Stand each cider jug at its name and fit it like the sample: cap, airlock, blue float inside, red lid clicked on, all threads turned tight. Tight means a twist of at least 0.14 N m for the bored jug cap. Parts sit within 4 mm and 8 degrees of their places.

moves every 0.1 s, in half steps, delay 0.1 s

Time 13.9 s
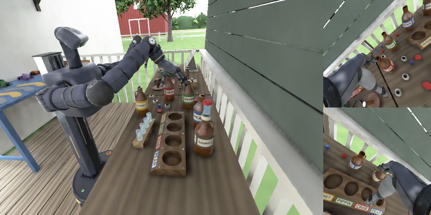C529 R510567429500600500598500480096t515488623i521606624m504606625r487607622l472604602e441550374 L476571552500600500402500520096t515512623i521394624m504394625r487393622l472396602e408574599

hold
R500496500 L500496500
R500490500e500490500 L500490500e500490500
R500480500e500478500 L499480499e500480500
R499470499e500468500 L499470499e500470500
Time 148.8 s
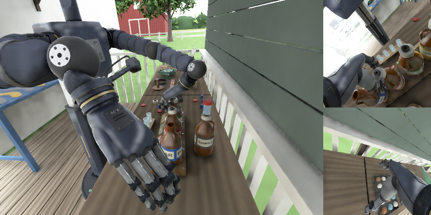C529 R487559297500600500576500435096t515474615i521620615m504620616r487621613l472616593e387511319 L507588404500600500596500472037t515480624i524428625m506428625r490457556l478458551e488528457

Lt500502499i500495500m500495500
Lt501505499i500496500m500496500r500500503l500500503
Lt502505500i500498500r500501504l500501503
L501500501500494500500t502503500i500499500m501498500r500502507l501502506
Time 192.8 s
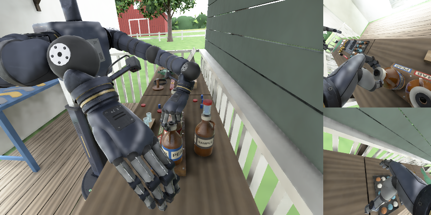C529 R487559297500600500576500435096t515474615i521620615m504620616r487621613l472616593e387511319 L504589374500600499568501573038t514480624i525427625m506427625r490457556l478459551e487534459

Lt501506500i499493500m500494500r500501502l500500503
Lt501503500i499497500m500497500r500502506l500501503
Lr500501504l501502505
Lt501499500l500501503
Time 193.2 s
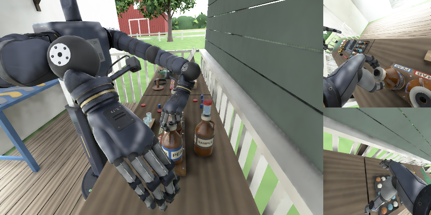C529 R487559297500600500576500435096t515474615i521620615m504620616r487621613l472616593e387511319 L504589374500600499568501573049t514486624i524421625m506421625r490458559l478459553e487534459

L500498500503494500500t501500500i500499500m500499500r500502503l500500503
L499498501503474500500i500499500r500502503l500500502
L497498503503450500500r500501503e536510565
L497498506500432500500r500500502l501500501
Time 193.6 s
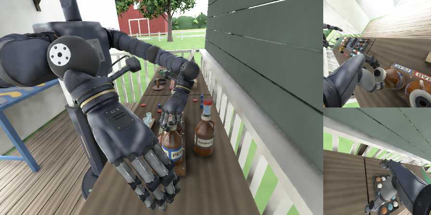C529 R487559297500600500576500435096t515474615i521620615m504620616r487621613l472616593e387511319 L504588374500600500561500579049t515485624i524421625m506421625r490460563l478460557e489535462

L498498504500424500500l501500501
L497500500499424501500r500499501
L496500498499424501500l500501501e513502529
L496500498500426500500t500499500i500501500m500501500e498524515
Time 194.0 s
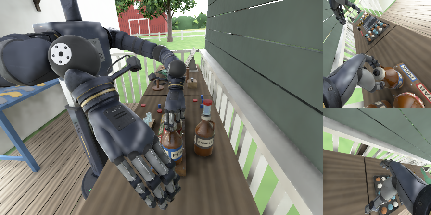C529 R487559298500600500576500435096t515474615i521620615m504620616r487621613l472616593e387511319 L504588375500600501512499599049t515485624i524421625m506420625r490460565l479460559e496535476

L499500499500432500500
L501498499500442500500
L503498500500468500500
L500500500500490500500
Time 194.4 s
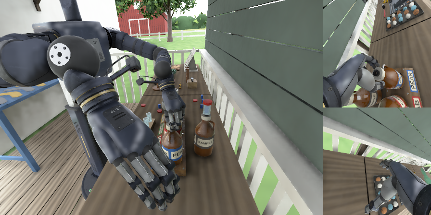C529 R487559297500600500576500435096t515474615i521620615m504620616r487621613l472616593e387511319 L504588374500600500462500592048t515485624i524421625m506421625r490460566l478461559e495538477

hold
hold
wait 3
L500500503
hold
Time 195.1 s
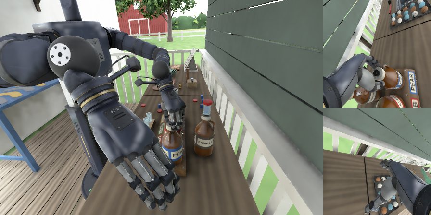C529 R487559297500600500576500435096t515474615i521620615m504620616r487621613l472616593e387511319 L504588374500600500458500591048t515485624i524421625m506421625r490460566l478461559e495539477

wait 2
L500500500
L501500499t500496500i500504500m500504500
Lt500488500i500512500m500512500
Lt500498500i500503500m500503500
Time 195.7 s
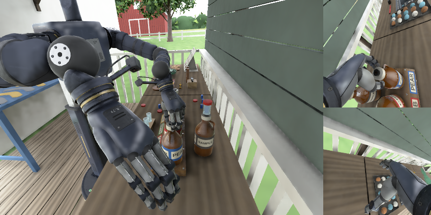C529 R487559297500600500576500435096t515474615i521620615m504620616r487621613l472616593e387511319 L504588375500600500458500591046t515484624i524422625m506422625r490460566l478461559e495539477

Lt500491498i499503499m500504498r500500499l500500499
L500500503t502478494i498509498m499510496r500500497l501500497
Lt503464488i498517496m499517494
Lt503465488i498518496m499517494r500500497l501499497
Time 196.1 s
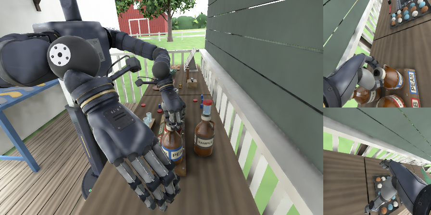C529 R487559297500600500576500435096t515474615i521620615m504620616r487621613l472616593e387511319 L504588374500600500458500591035t515477624i523427625m506426625r490460565l479461558e495539477

Lt504464486i498521494m500520493r500500497l501499497
hold
Lr500500497l500500498
Ll500500498
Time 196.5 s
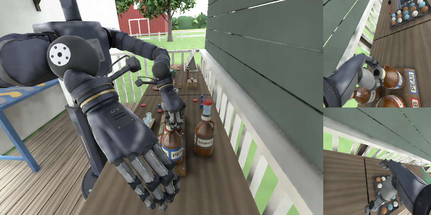C529 R487559297500600500576500435096t515474615i521620615m504620616r487621613l472616593e387511319 L504588375500600500458500591033t516476624i524428625m506427625r490460561l479460554e495539477

L500500500500504500500r500499497l500500498
L499502501500524500500
L499506501500550500500
L500500500500500500500t501464485r499499498l500499499
